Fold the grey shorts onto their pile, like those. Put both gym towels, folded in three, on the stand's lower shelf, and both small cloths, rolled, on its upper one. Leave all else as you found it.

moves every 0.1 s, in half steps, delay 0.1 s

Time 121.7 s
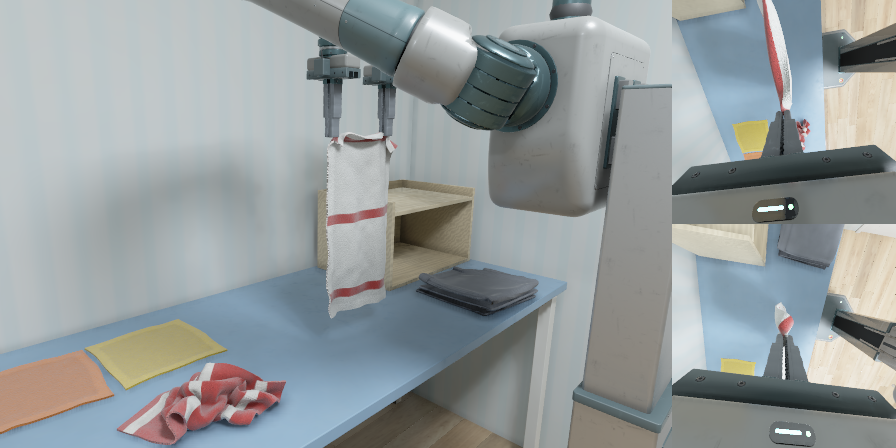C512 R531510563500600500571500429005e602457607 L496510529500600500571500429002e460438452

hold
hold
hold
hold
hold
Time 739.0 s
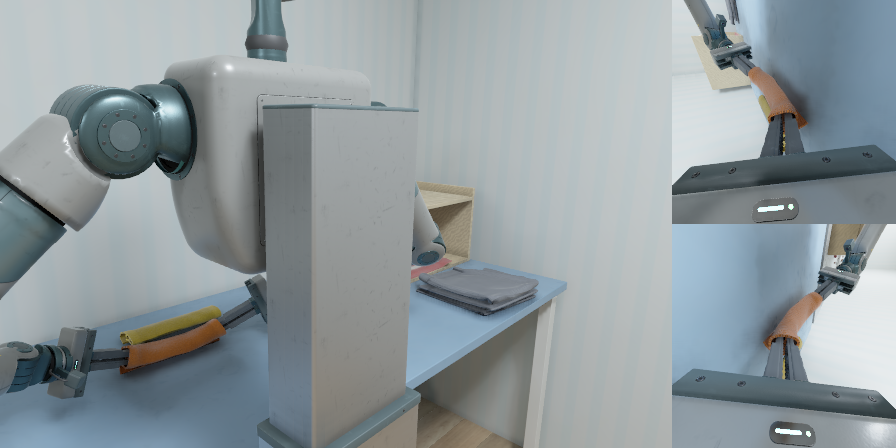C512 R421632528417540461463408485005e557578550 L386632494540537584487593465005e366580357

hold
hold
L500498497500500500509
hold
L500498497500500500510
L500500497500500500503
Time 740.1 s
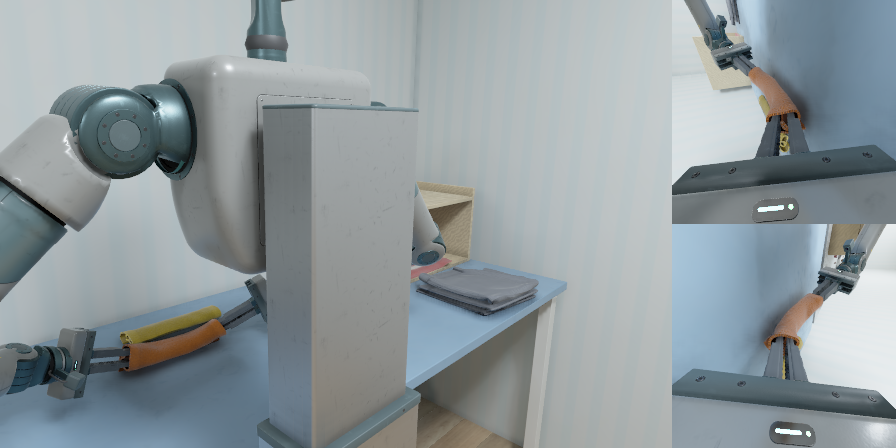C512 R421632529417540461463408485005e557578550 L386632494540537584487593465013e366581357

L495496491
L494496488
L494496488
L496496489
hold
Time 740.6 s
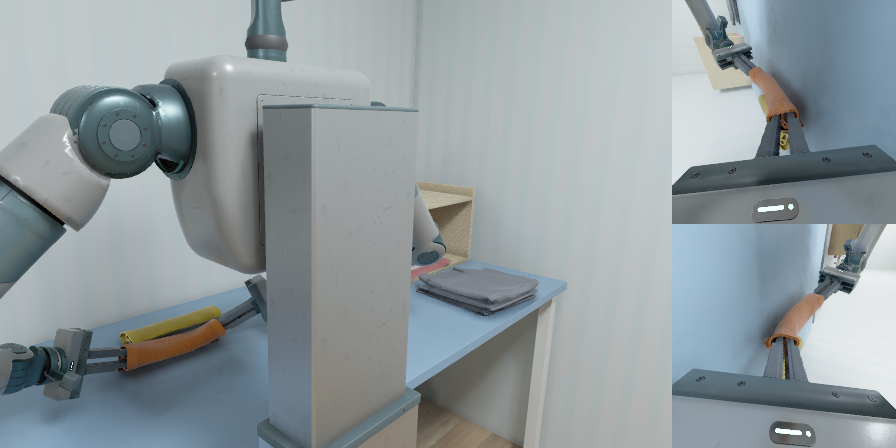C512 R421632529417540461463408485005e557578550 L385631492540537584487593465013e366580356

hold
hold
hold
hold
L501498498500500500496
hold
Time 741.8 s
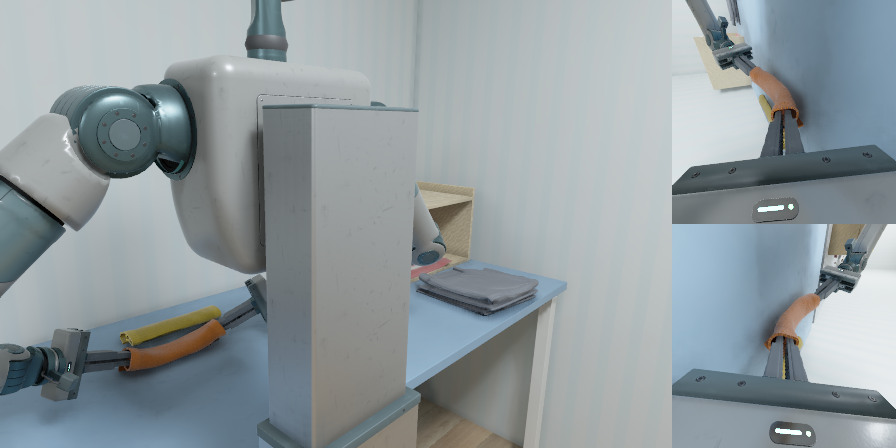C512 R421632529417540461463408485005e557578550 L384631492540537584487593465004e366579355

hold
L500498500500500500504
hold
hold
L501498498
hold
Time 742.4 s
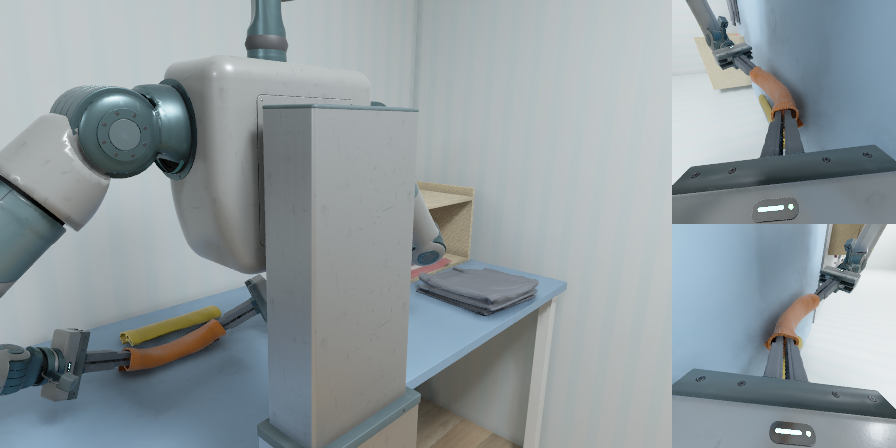C512 R421632529417540461463408485005e557578550 L384631492540537584488593465004e366580355

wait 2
R499500502493504497500 L499500502495496493500
R498500503485508490500 L498500503490492484500
R496502505479510488500 L495502503486490479500
R496502505477510487500 L493502505486490476500
R496502505476510486500 L493502505484490475500
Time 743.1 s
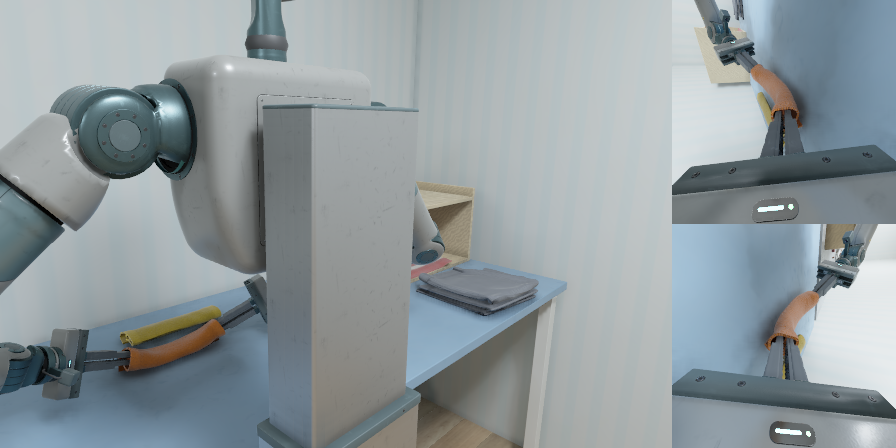C512 R420632529417541461458409495005e556577551 L383632492540538583497592460004e365579356

R495500503474510484500 L495500506486490473500
R495500506474510484500 L495502506486490473500
R495500506473510486500 L495502506486490473500
R495500506473510486500 L495500506484490475500
R496500505476510486500 L496502505486490476500
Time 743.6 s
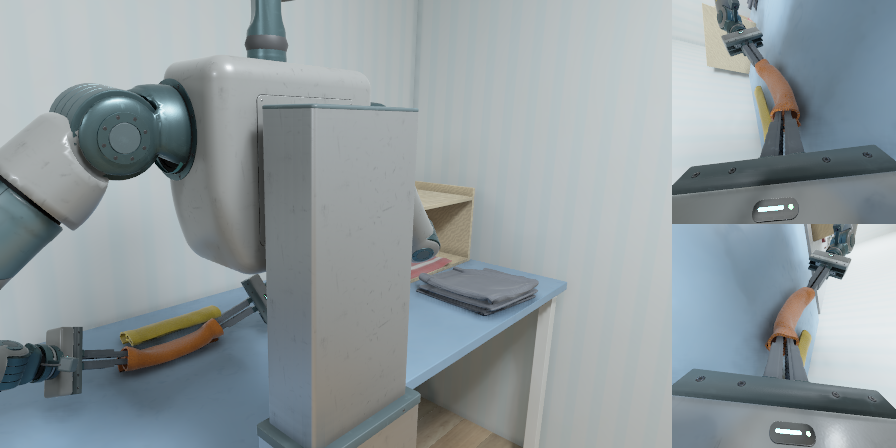C512 R419633531419542459449415514005e554577553 L382632494542539582517586451004e362578358

R498500503483506489500 L496500502490494484500
L497500500495496491500
L500498500
hold
hold
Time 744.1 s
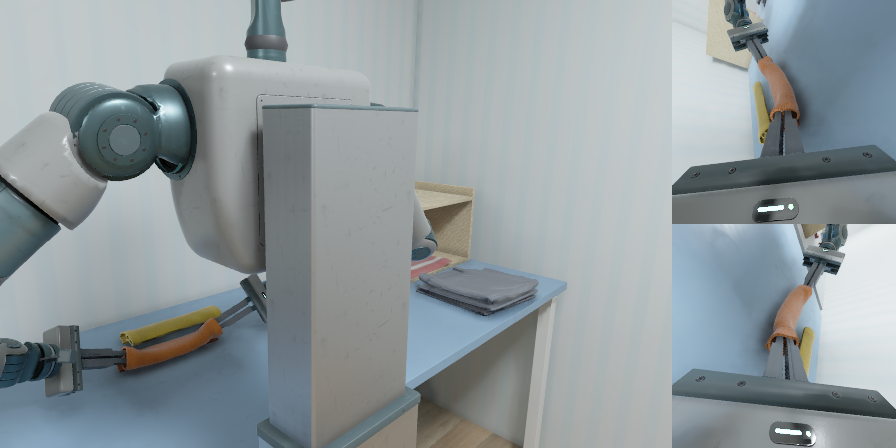C512 R418633531420543458445420524005e552576555 L381632494542539582526581447004e360577360

hold
R501498498500500500510
R501498498500500500503
R503498500500500500503
hold
hold
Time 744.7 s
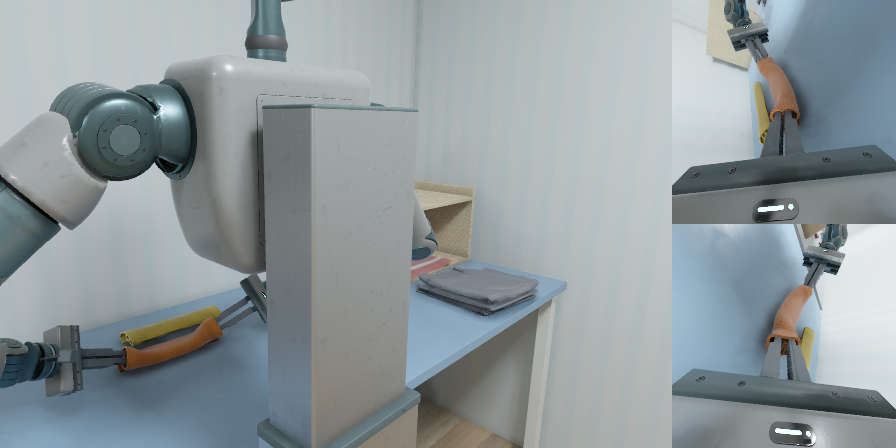C512 R418633531420543458445420524011e552576555 L381632494542539582526581447004e360577360

R503498500
R504498501
R509498502
R512496504
R515496507
R515494507
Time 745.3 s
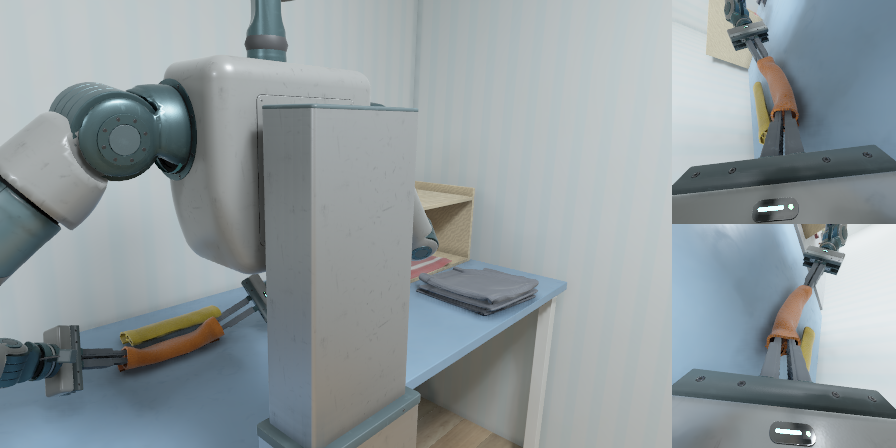C512 R419633532420543458445420524011e553576555 L381632494542539582526581447004e360577360

R517494508
R517496508
R517496508
R517496508
R517496508
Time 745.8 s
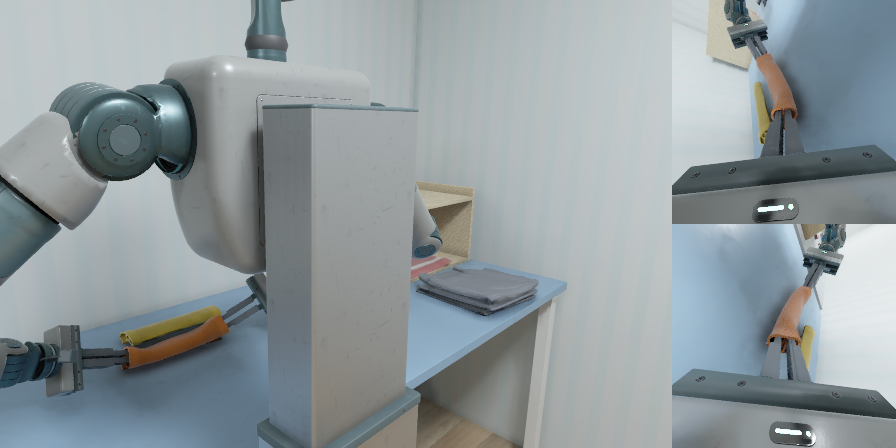C512 R422632534420542458445420524011e556574555 L381632495542539582526581447004e361577360

R517496508
R517494508
R515494507
R515494507
R515494507
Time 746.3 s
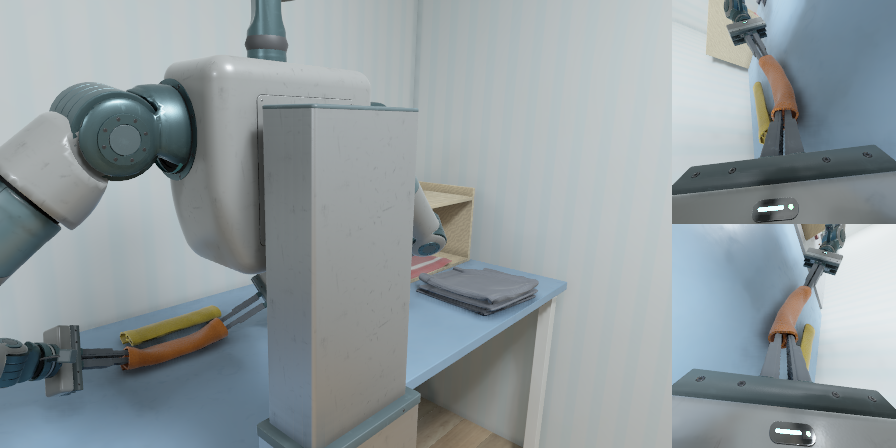C512 R426632535420543458445420524011e558573555 L381632494542539582526581447004e360577360

R515494507
R516494505
R516492505
R515492507
R515492507
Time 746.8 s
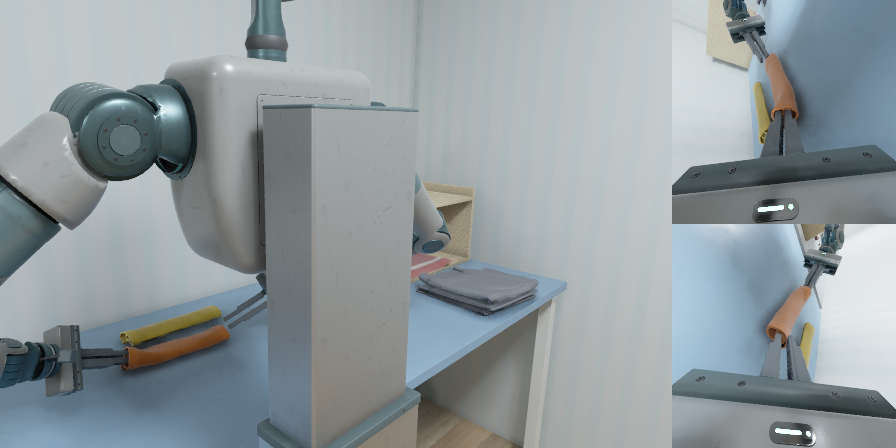C512 R429631537420543458445420524011e561571555 L381632494542539582526581447004e360577360

R513494506
hold
hold
hold
hold
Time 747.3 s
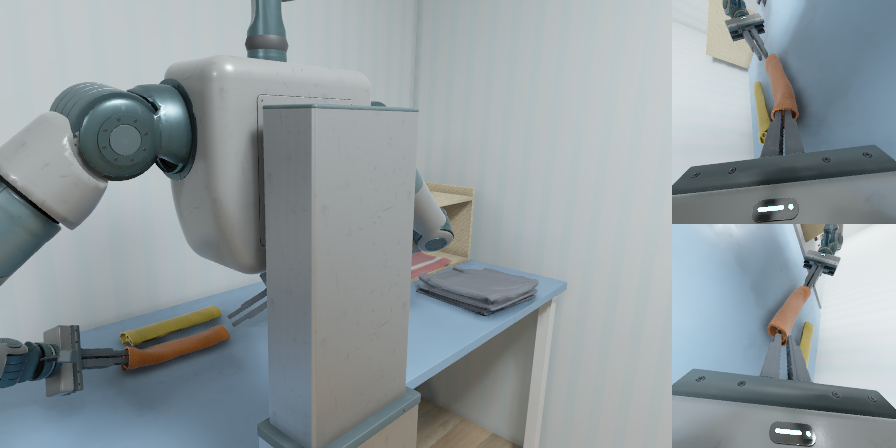C512 R431630538420543458445420524011e563569555 L381632494542539582526581447004e360577360

L501498498500500500510
L501498498500500500504
L500498497500500500497
hold
hold
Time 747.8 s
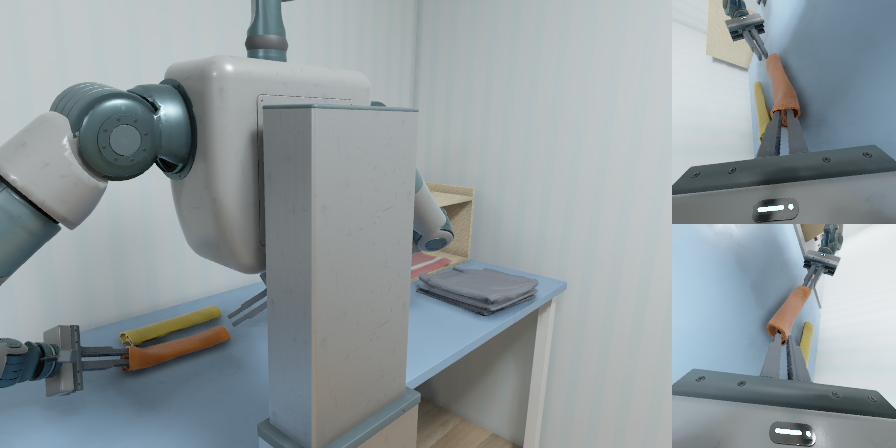C512 R431630538420543458445420524011e563569555 L381632494542539582526581447011e360577360

hold
L501498496
L497498490
L494498488
L492496484
L492496484
L492496484
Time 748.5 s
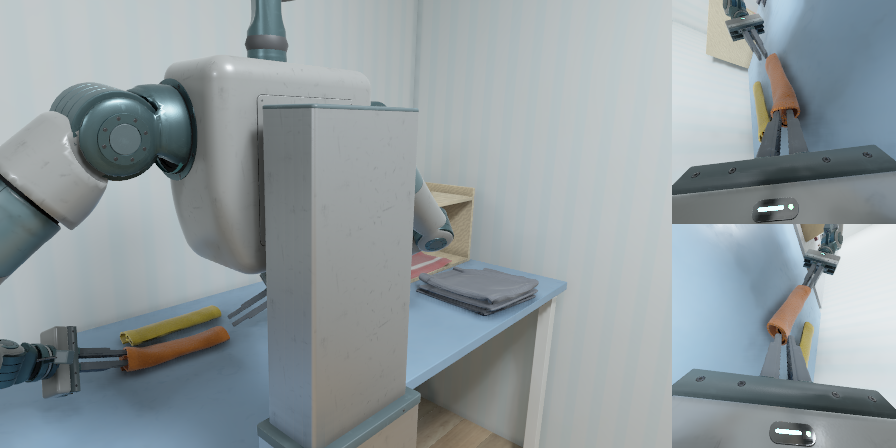C512 R431630538420543458445420524011e563569555 L380632493542540582526581447011e361577358

L492496484
L492496484
L492496484
L492496484
L492494484
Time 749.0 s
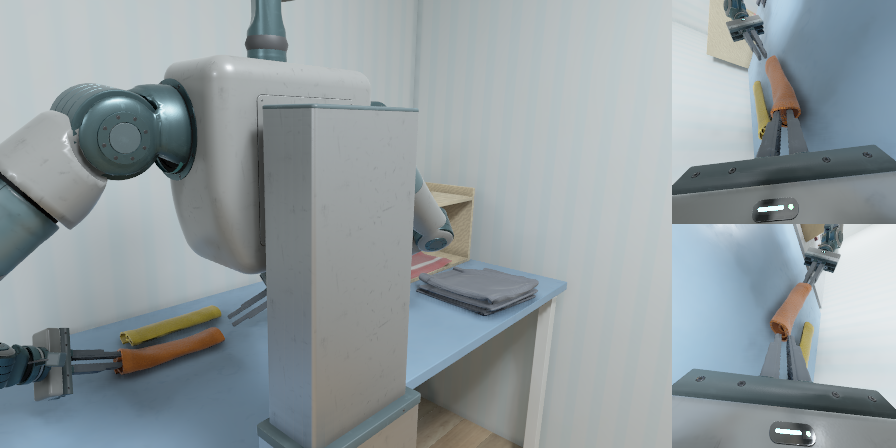C512 R431630538420543458445420524011e563569555 L379632490542540582526581447011e361575356

L492494484
L492492484
L492492484e493488492
L491492485
L491494485
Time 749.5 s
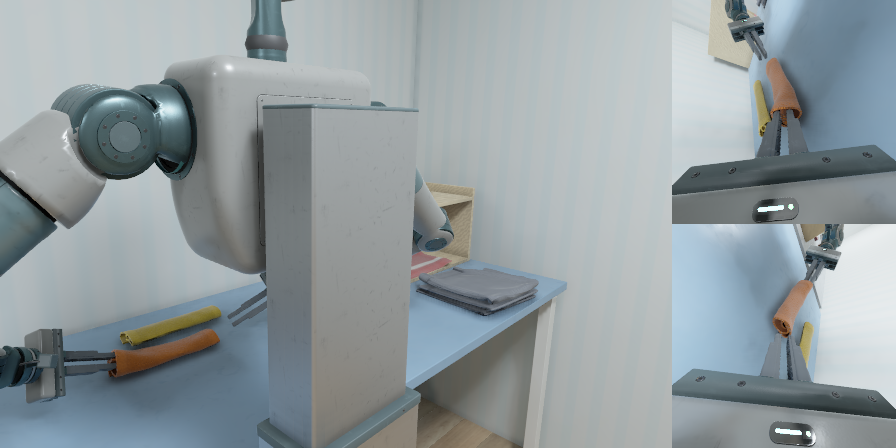C512 R431630538420543458445420524011e563569555 L377631487542539582526581447011e361573353

L492492484
L492492484
L494494485
L496496492
hold
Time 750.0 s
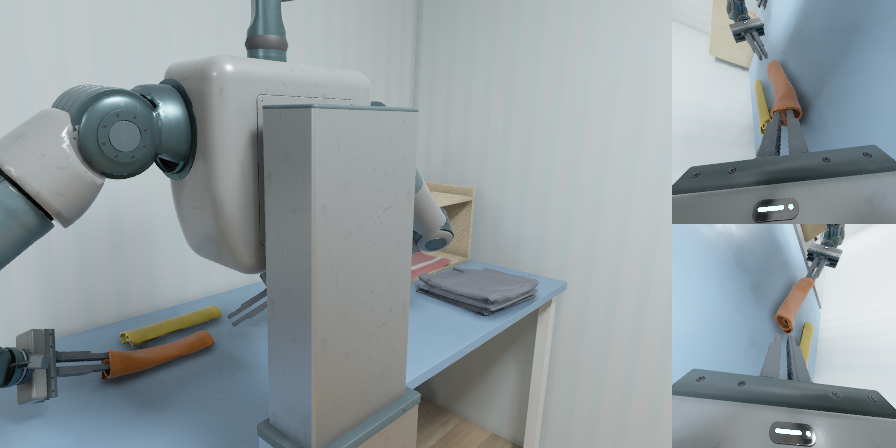C512 R431630538420543458445420524011e563569555 L375630484542540582526581447011e360571351

hold
R505484504500500500523
R508468506500500500540
R511454509500502500531
R509450507499500502527
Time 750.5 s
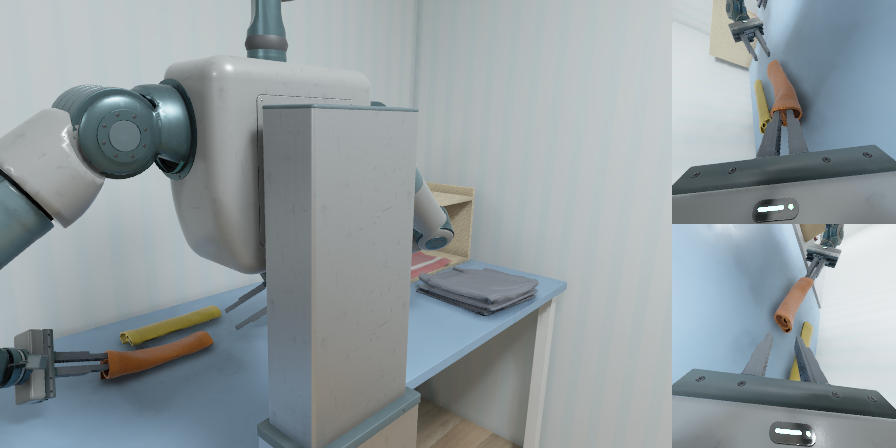C512 R431628539420543458445420524051e563568555 L375629483542539582526581447011e360571351

R511450509
R509452507
R509466505500500500500
hold
hold
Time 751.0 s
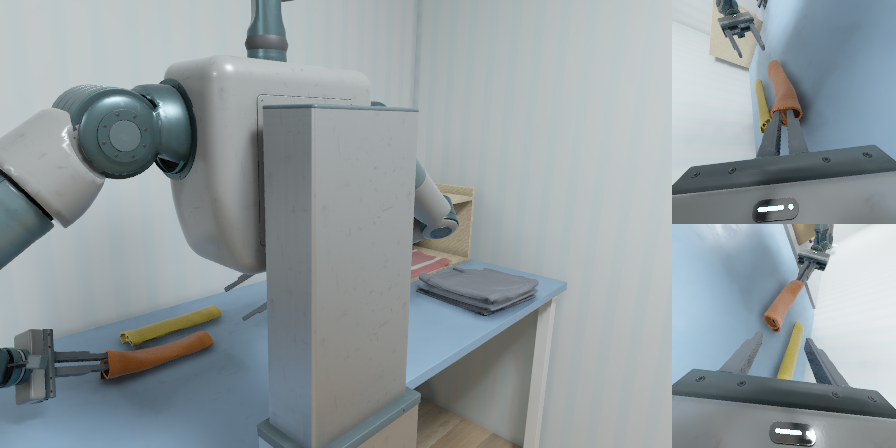C512 R433618541420542458445420524078e567562559 L375629483542539582526581447011e360571351

R501496498
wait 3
R494494498497502500500e496498505
R484486500489508501500e491502505
R472474500480514502500e487504507
R456462503472520503500e482510506
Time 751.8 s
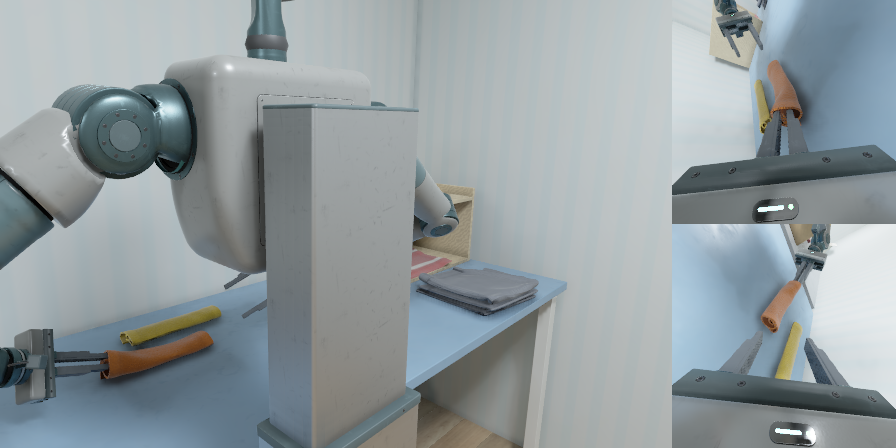C512 R432617541419541458445421527078e566561559 L375629483542539582526581447011e360571351

R442452505463524504500e474514507
R431442509453530504500e468518508
R422434514442534502500e464520510
R415428517432538502500e457522512
R410422523422542502500e450522514
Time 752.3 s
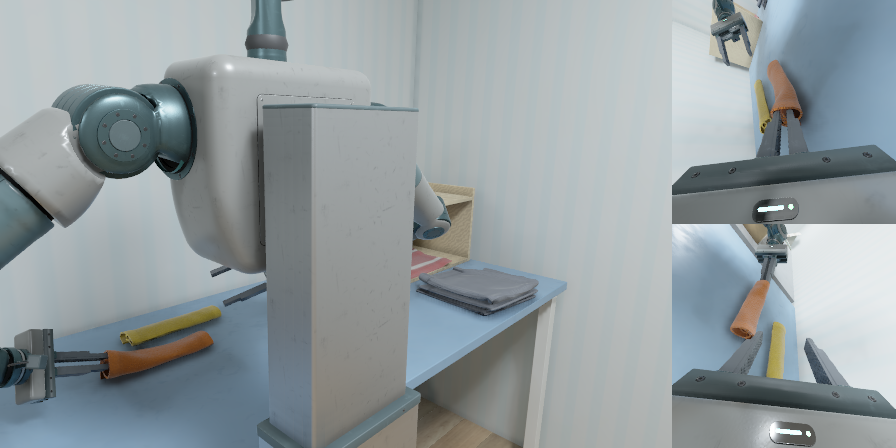C512 R420607542411529463454431557078e561563561 L375629483542539582526581447011e360571351

R406422525413544500500
R405426529403544497500
R405434532395542493500
R407444530389542491500
R410458526386540486500
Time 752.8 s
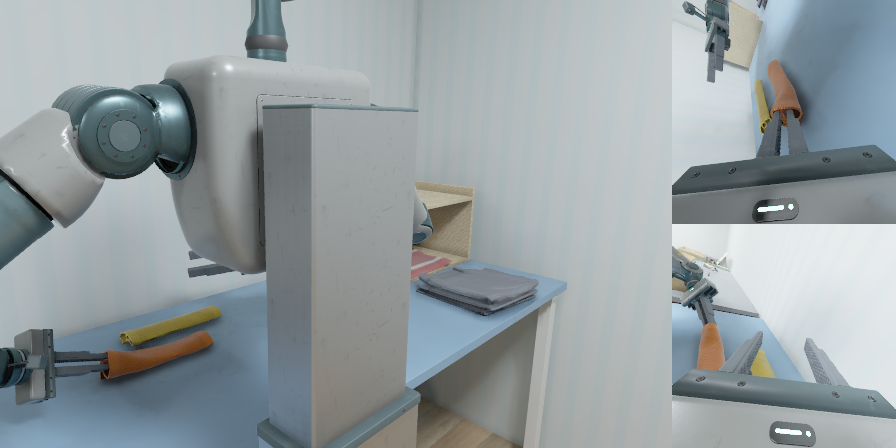C512 R401592548403512480478483596078e550568565 L375629483542539582526581447011e360571351

R414474518381540482500
R418490506379538475500
R425508494377536471500
R435522479379536465500e401490531
R446536462383536458500e400482533
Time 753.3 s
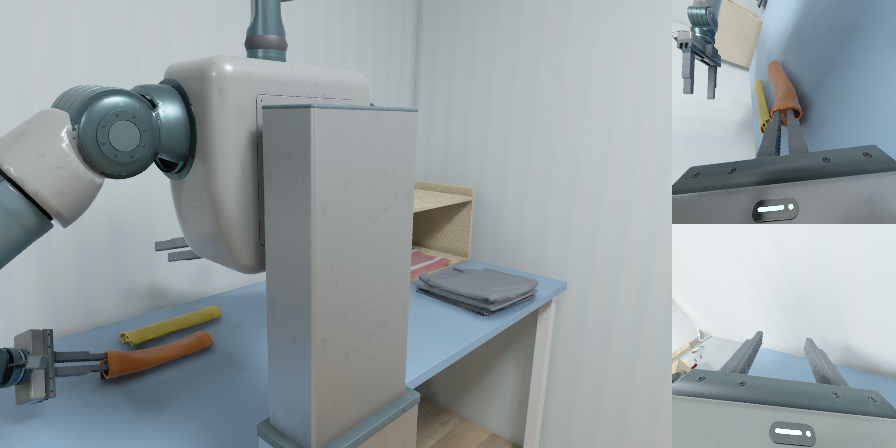C512 R382587552401516497508563577078e532569570 L375629483542539582526581447011e360571351

R460546448389536453500e397474533
R476556434396534448500e398468531
R494560424404536441500e399462530
R513560416413536439500e402458527
R533558414424536434500e406454525
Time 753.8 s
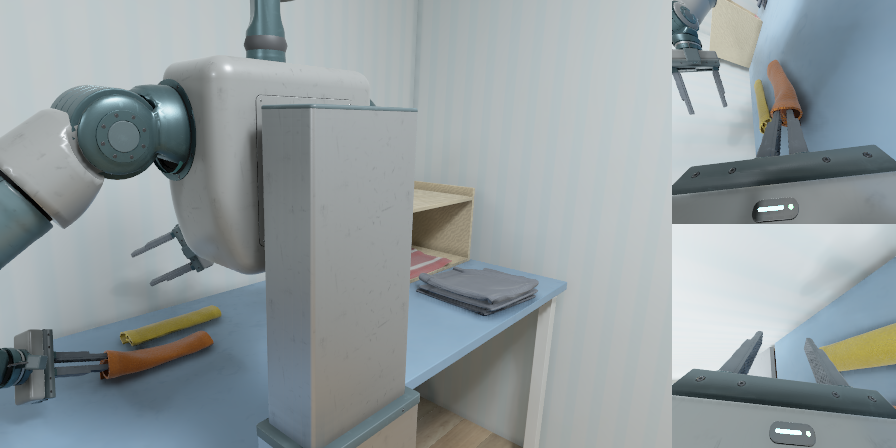C512 R374597541412547497547588504078e512565576 L375629483542539582526581447011e360571350

R549554416437534432500e410450523
R564548423447534429500e414448521
R576540430457534432500e419446518
R583532441468532434500e425448514
R587524452477530438500e432448512
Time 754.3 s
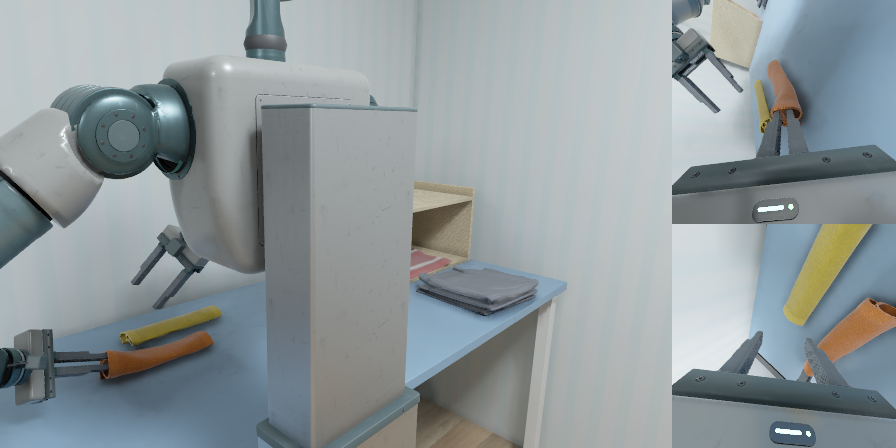C512 R383608525440579487574549454078e494556580 L375629483542539582526581447011e360571351

R587514462485528442500e438452510
R584508472490526448500e445454508
R576502479495522455500e452460505
R565500486497518462500e462468503
R556498491499514469500e469474501
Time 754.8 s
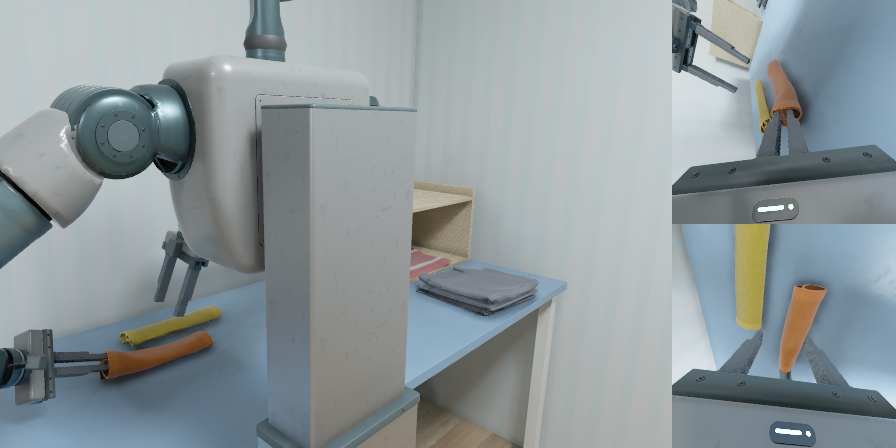C512 R400612517472595486575512435078e482547582 L375630483542539582526581447011e360571350

R542496495500510477500e477480500
R530496498501506486500e484486500
hold
R508498499501502496500
hold
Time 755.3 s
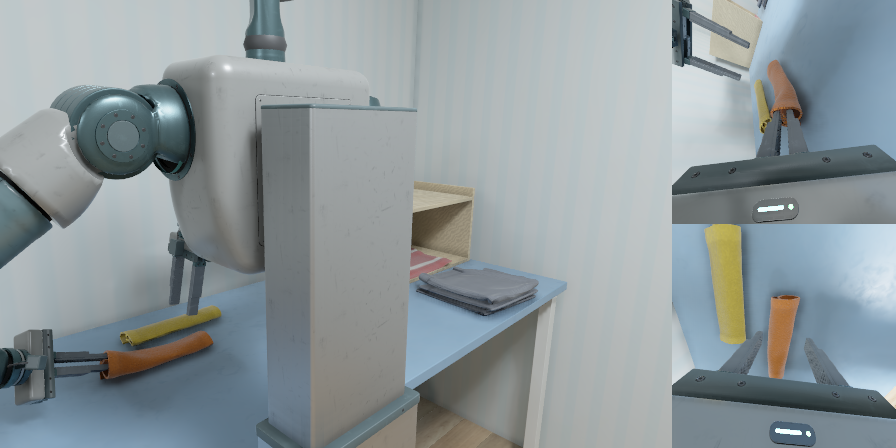C512 R408612516487598488571501429078e478543582 L375630483542539582526581447011e360571350

hold
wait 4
R504498501
hold
hold
hold
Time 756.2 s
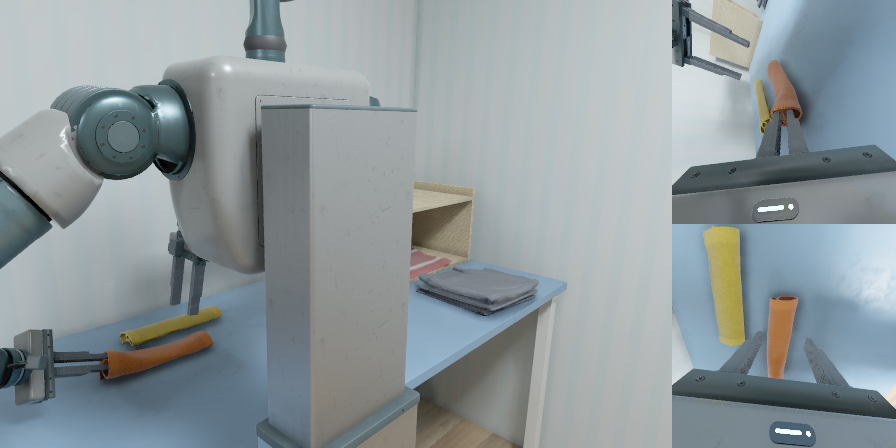C512 R408612516488599488570500429078e478542582 L375629483542539582526581447011e360571350

R500516503
R499534504
R498550506499498502500
R497554507499498502503
R497554507
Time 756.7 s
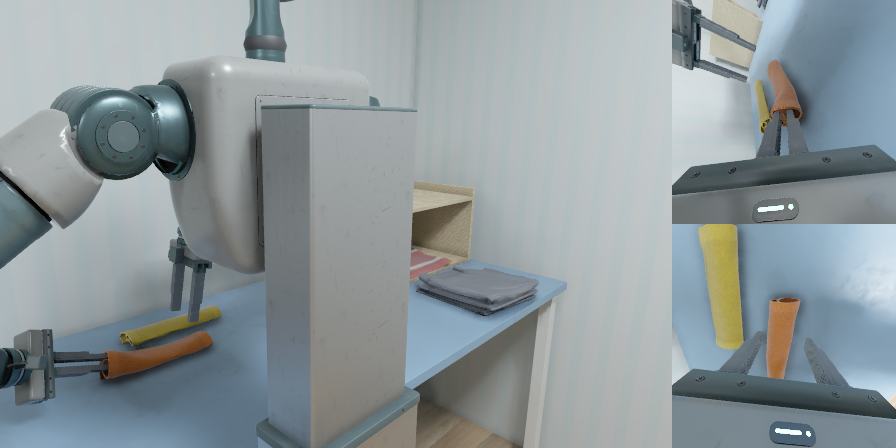C512 R408617516488598488571500429080e479545582 L375629483542539582526581447011e360571350

R498554506
R499552504
R500554503
R502554501
R503554500
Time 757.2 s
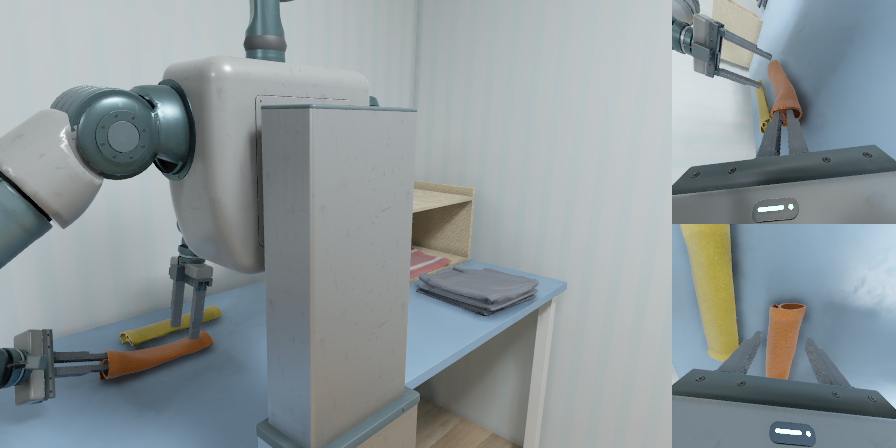C512 R407629517488598487571500430081e480551579 L375629483542539582526581447011e360571350

R503554500
R503550500
R503536500
hold
hold
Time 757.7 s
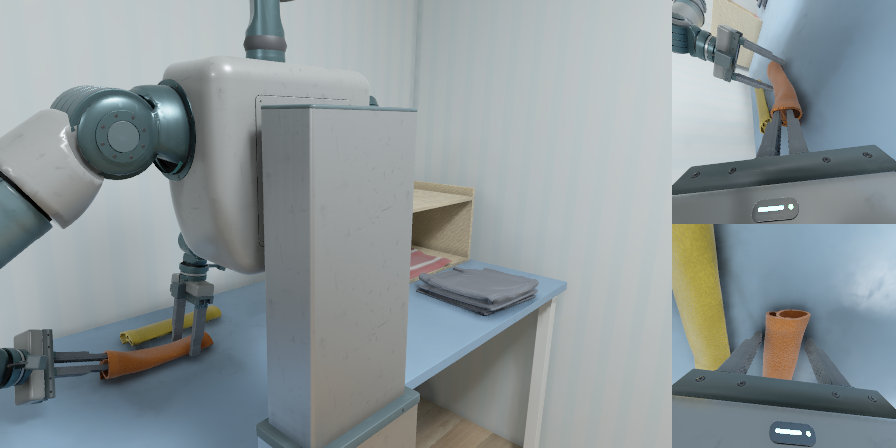C512 R407639517488598487571500430081e482556577 L375629483542539582526581447011e360571350

hold
hold
R503498500500500500494
hold
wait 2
R501498498500500500494
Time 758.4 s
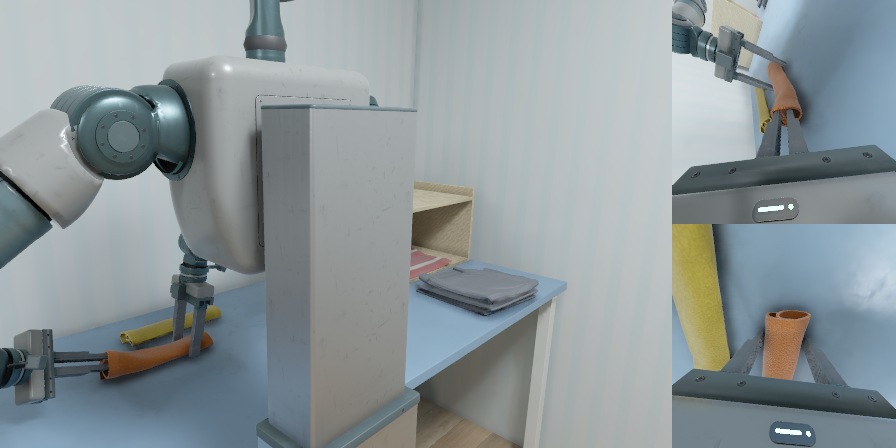C512 R407639517488598487571500430075e482557576 L375629483542539582526581447011e360571350

hold
R502498501500500500494
R502500501
R502500501500500500497
hold
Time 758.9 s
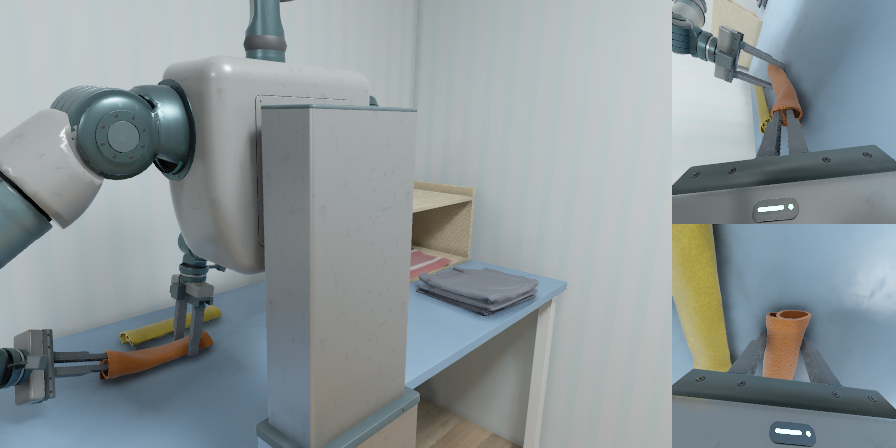C512 R407639517488598487571500430063e482557576 L375629483542539582526581447011e360571350

R503498500500500500496
hold
hold
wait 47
R503498500500500500494
hold
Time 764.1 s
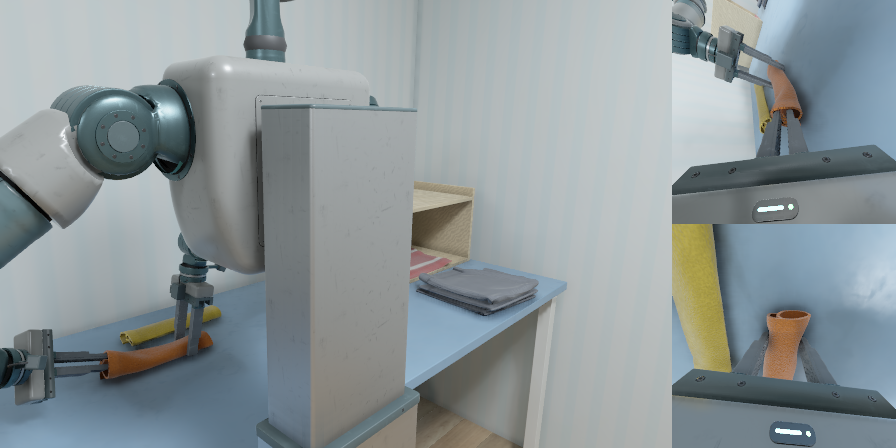C512 R407640517488598487571500430056e482557576 L375629483542539582526581447011e360571350

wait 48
R503500500500500500494
hold
hold
hold
hold
hold
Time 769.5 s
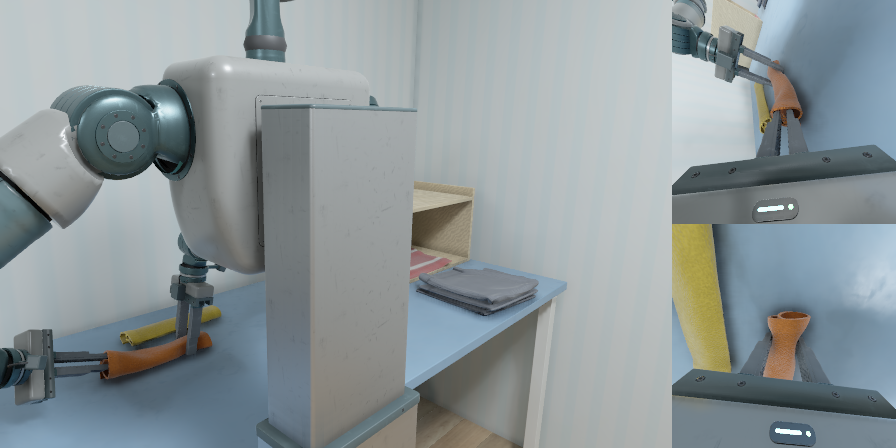C512 R407640517488598487571499430044e481557576 L375629483542539582526581447011e360571350

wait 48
L502502501
L498506503
L495510506
L492510507
L492508507
L491506505
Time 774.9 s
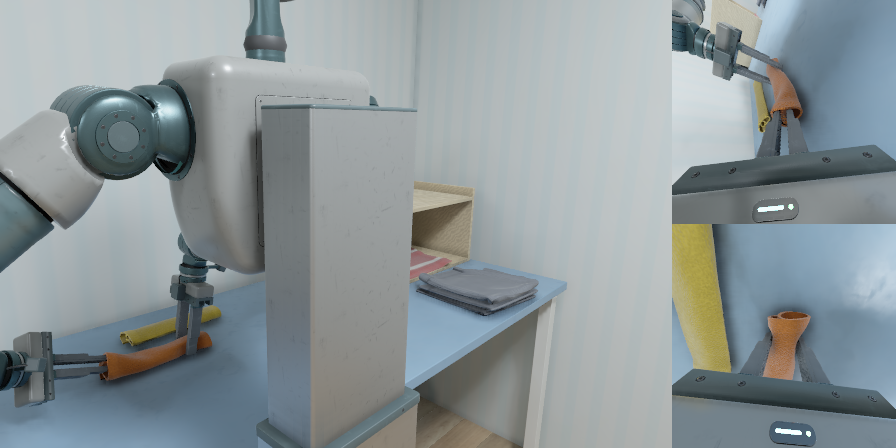C512 R407640517488598487571499430044e481557576 L373631484542539582526581447011e361572352

L489504501
L488500496
L489498491
L490498490
L492498488
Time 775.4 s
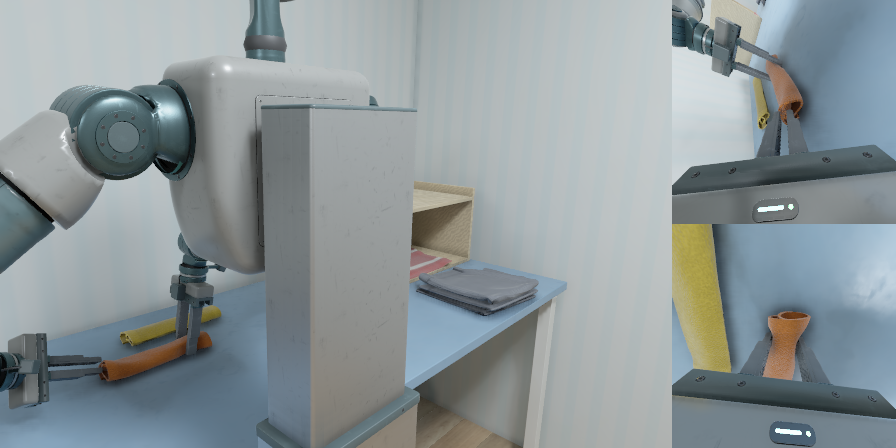C512 R407640517488598487571499430044e481557576 L371632484542539582526581447011e361573352

L492498488
L492496488
L492496488
L492496488
L492496488
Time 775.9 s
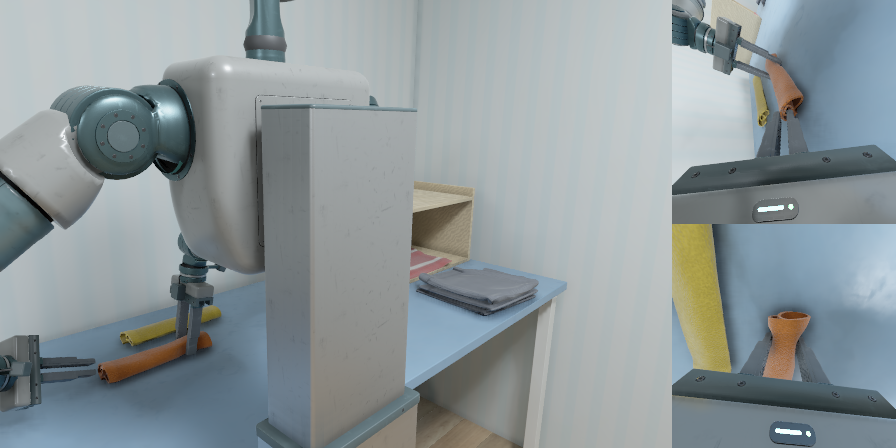C512 R407640517488598487571499430044e481557576 L368632481542539582526581447011e361572351

L493496487
L493494487
L493494487
L492494488
L492496488
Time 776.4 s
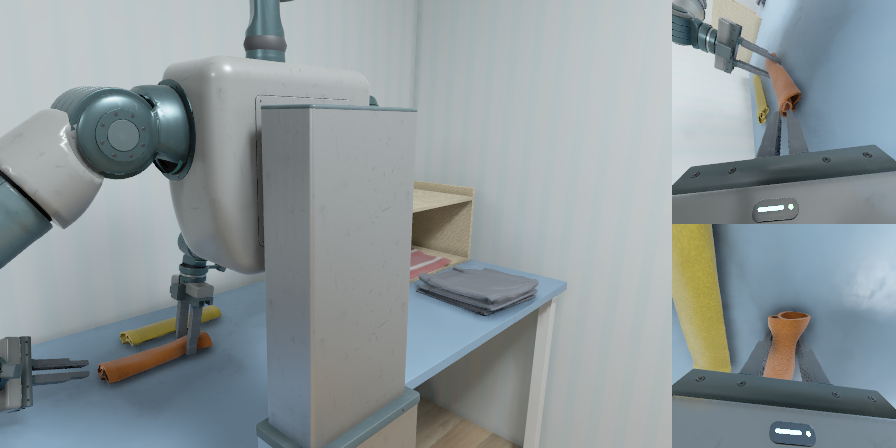C512 R407640517488598487571499430044e481557576 L366631479542539582526581447011e361571349

L493496489
L496496492
hold
hold
hold
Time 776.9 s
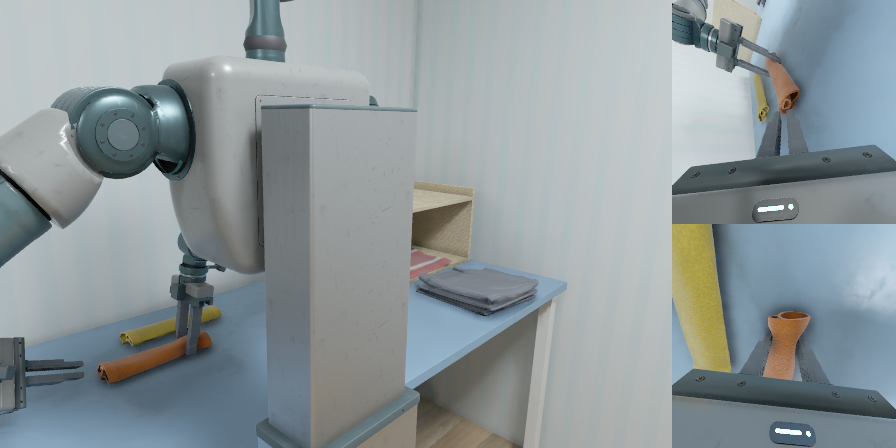C512 R407640517488598487571499430044e481557576 L365631477542539582526581447011e361570348

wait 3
L504498501
hold
hold
L500482497500500500525
L498464493500500500540
L495452491500500500540
L495448491500500500534
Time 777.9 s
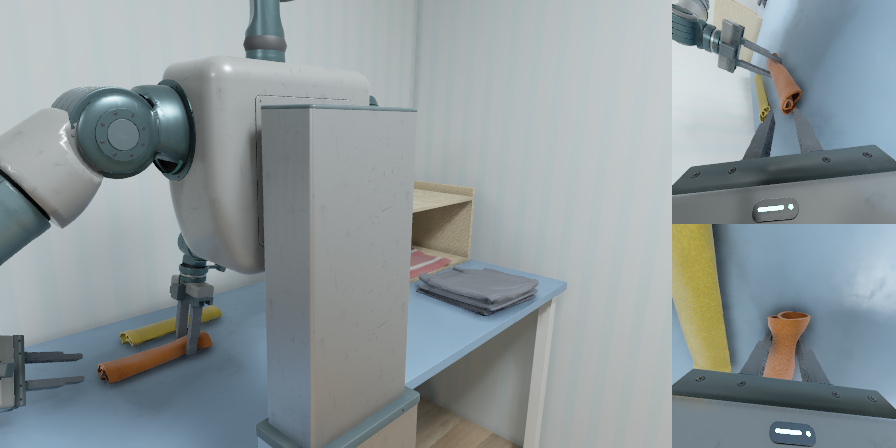C512 R407640517488598487571499430044e481557576 L365629477542539582526581447050e360568347

L495448493
L495450493
L497464495
hold
hold
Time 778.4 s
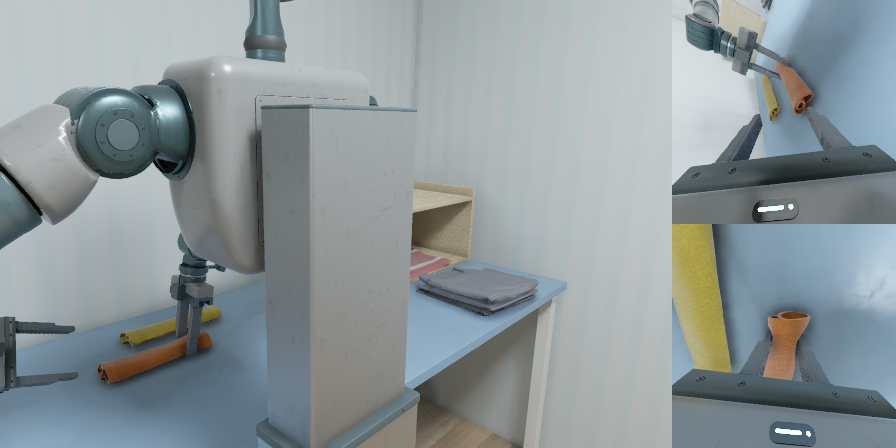C512 R407640517488598487571499430044e481557576 L363619475542540582526581447084e357561344

hold
hold
L502496501
L502492507500498497500e493498505
L499484517500492490500e493498509
L496474530501486483500e492502514
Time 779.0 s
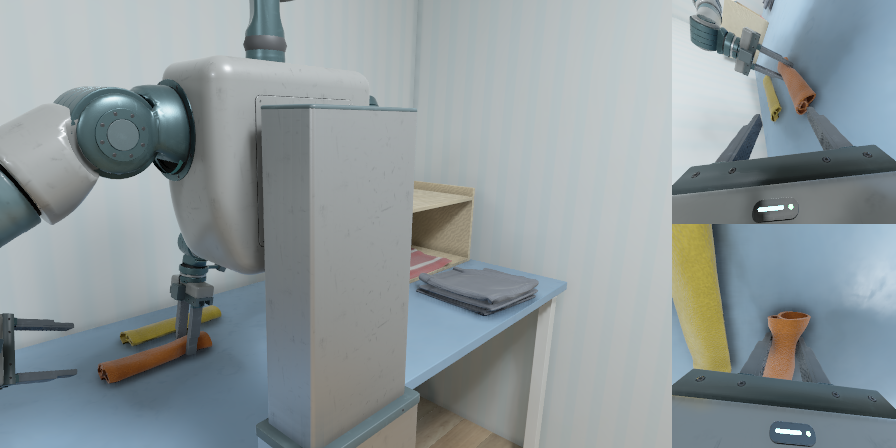C512 R407640517488598487571499430044e481557576 L363618476542539582528581448084e357561344

L493462543503480474500e491504518
L488450557503474464500e487508523
L485440567502468453500e485508529
L479430578502464443500e483510535
L474424584501460432500e480510541
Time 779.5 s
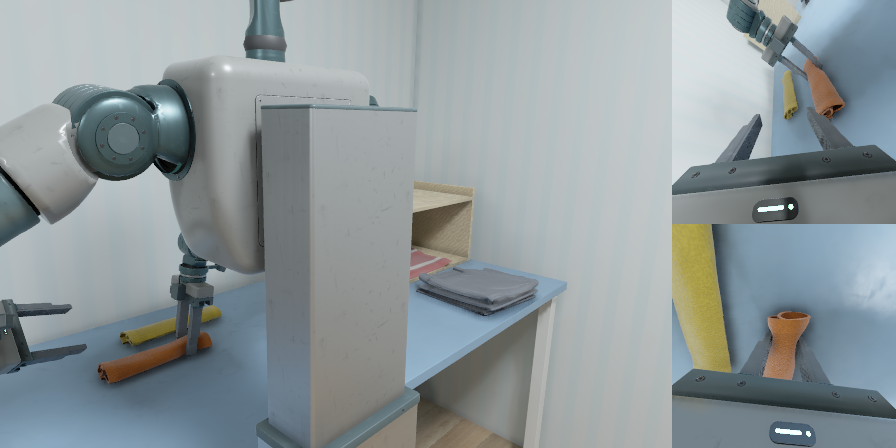C512 R407640517488598487571499430044e481557576 L360609486536529589554571455084e354561347

L469424587500458423500e478510544
L463424588497456413500
L461430587494454405500
L461438587490454397500
L465450582488454390500
